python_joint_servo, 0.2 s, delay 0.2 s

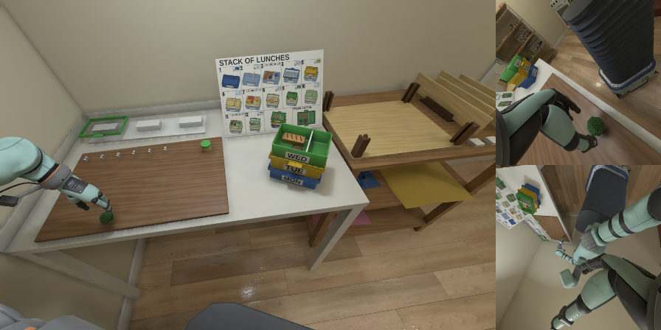R joints 140 135 -75 80 -60 152 -66, 139 -451 630, 38 83 41, -28 53 -80, 81, tips 13 -10 103, 18 89 104, 3 90 105. L joints -28 84 19 97 140 -86 -63, 286 517 82, -4 17 -99, -22 96 17, 31, tips 13 -9 104, 13 -69 105, 5 -37 63. Torso joints 245. Base. Head 16 42. Camera 135 23 568, 63 21 -75, 28 -96 -3
right.servo_j([2.450, 2.354, -1.306, 1.403, -1.047, 2.652, -1.158])
right.gripper.move(0.081)
right.move_thumb(0.013, -0.010, 0.103)
right.move_index(0.018, 0.089, 0.104)
right.move_middle(0.003, 0.090, 0.105)
left.servo_j([-0.487, 1.474, 0.326, 1.693, 2.436, -1.505, -1.092])
left.gripper.move(0.031)
left.move_thumb(0.013, -0.009, 0.104)
left.move_index(0.013, -0.069, 0.105)
left.move_middle(0.005, -0.037, 0.063)
torso.move(0.245)
base.move(0.000, 0.000, 0.000)
head.move(0.281, 0.727)

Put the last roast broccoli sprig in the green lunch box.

left.servo_j([-0.421, 1.438, 0.235, 1.669, 2.388, -1.479, -1.122])
left.move_middle(0.006, -0.037, 0.062)
